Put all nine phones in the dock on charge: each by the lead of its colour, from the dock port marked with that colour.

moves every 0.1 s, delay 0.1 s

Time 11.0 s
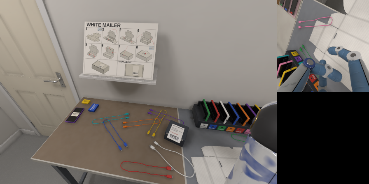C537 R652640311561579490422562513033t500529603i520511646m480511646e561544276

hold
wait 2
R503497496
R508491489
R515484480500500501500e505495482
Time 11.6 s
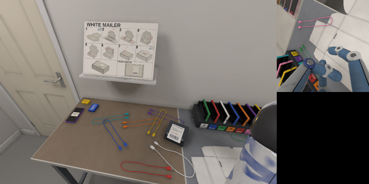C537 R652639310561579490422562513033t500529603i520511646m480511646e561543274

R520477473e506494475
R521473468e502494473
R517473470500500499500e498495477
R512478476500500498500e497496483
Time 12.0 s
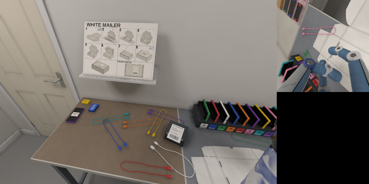C537 R660629298560579490422561513033t500529603i520511646m480511646e562541264

R507487486
R503495495
hold
R500500500
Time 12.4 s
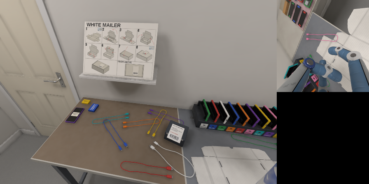C537 R663624293561578490423562513033t500529603i520511646m480511646e562540261

hold
R500500500500501500500
R500501502502502500500
R499502506507504500500
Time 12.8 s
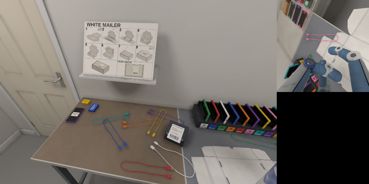C537 R663624293561578489423562514033t500529603i520511646m480511646e562540262

R498503511513508501500
R497504517519513501500
R497504523525517502500
R497503528531521503500
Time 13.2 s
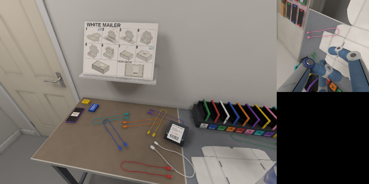C537 R662626301559581500427553544033t500529603i520511646m480511646e562541262

R498500532537525505500e504500497
R499497536542530506500e505500496
R502493538547534509500
R504488538551537511500
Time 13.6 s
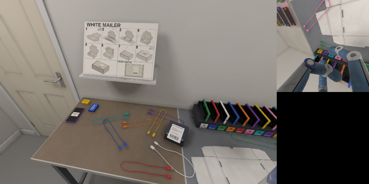C537 R661626314557580520450514586033t500529603i520511646m480511646e564541262

R508481536554541513500
R512476533558544517500
R517472527561546519500
R521469519563548521500
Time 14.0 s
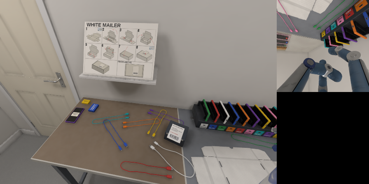C537 R667615331563563545522430568033t500529603i520511646m480511646e565541262

R523468510564548523500
R526469500566548524500e508502492
R527472489567547523500e508502493
R526477481567547522500e506501495
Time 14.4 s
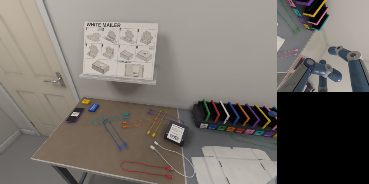C537 R677604332577545546561426472033t500529603i520511646m480511646e568542260

R524485474567547523500e508502497
R523499471565547523500e512504499
R519514472560546522500e518506501
R514527475554544521500e521508503
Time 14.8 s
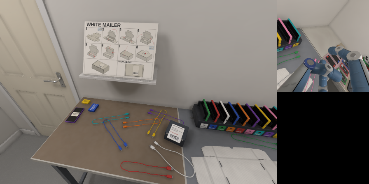C537 R687600320589538525522512403033t500529603i520511646m480511646e573543260

R507535477549543520500e521509503
R500538480543540519500e519509502
R494538483538538518500e517509501
R489536486532535517500e516508501
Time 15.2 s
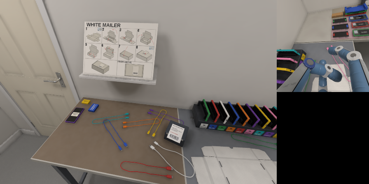C537 R689617309582557500451570449033t500529603i520511646m480511646e581547260

R486533491527532515500e514507500
R486528494521527513500
R487523496517522512500
R489517498513517509500
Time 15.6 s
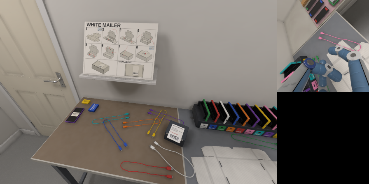C537 R683629305568573491427568494033t500529603i520511646m480511646e586550260

R491511499508512506500
R495506500504506504500
R498502500501502502500
R500500500
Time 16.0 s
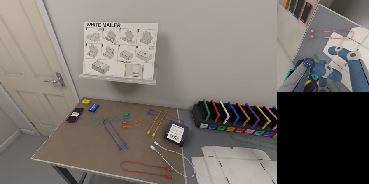C537 R680634305561579490422561513033t500529603i520511646m480511646e588551261

hold
hold
hold
R504501505
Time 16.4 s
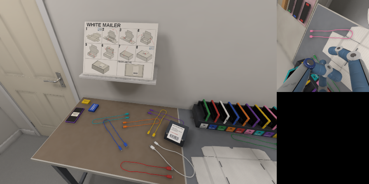C537 R680634305561579490422561513033t500529603i520511646m480511646e588551261

R510503515501499499500
R517507527501498499500e522517510
R523512537501497499500e530527515
R528519545502497499500e534535523
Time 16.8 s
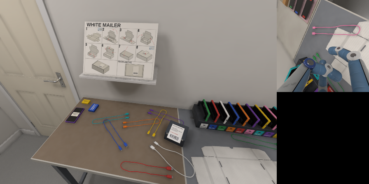C537 R688638318561579492422562512033t500529603i520511646m480511646e596558265

R528525549e533542529
R526532549e531549533
R522538545e525553534
R518542538500501500500e518554533
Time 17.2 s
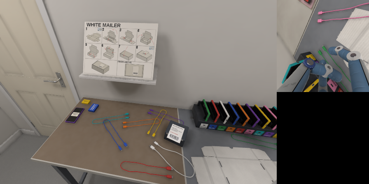C537 R697650336561579493422561512033t500529603i520511646m480511646e610579279

R513541529e512549530
R508537521499502499500e506542524
R504529513499502499500e503532518
R502519507499502499500e501521511
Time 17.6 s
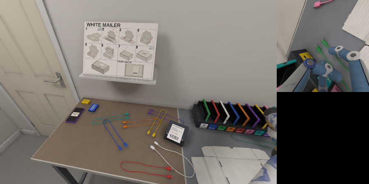C537 R701666345560579490422561513033t500529603i520511646m480511646e613598290

R501509503
hold
hold
hold
Ri497498500m503498500
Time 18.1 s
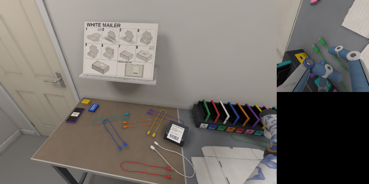C537 R701668346561579489422562513033t500529603i520511646m480511646e613600291

Ri493497500m507497500
Ri494497500m506497500
hold
hold
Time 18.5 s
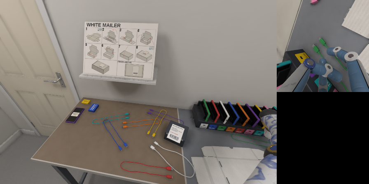C537 R702668346561579489422562513025t500529603i514509647m486509647e613600291

hold
hold
hold
hold
R505505499500499500500
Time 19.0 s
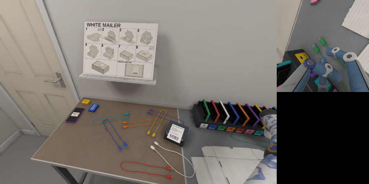C537 R702668346561579489422562513024t500529603i514508646m486508646e613600291

R509511498500498500500
R511517497500498500500
R511519497500498500500
R508516498
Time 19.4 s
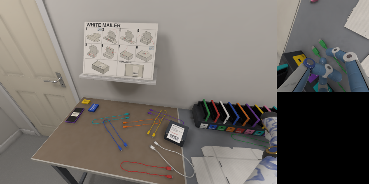C537 R706675345561579491422561511024t500529603i514508646m486508646e615607292

R505511499
R505506499
R508504497
R506503498
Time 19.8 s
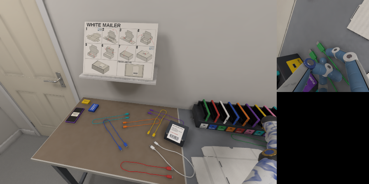C537 R709678344561579491422561511024t500529603i514508646m486508646e615612293

R502503499
hold
hold
Ri500502501m500501501
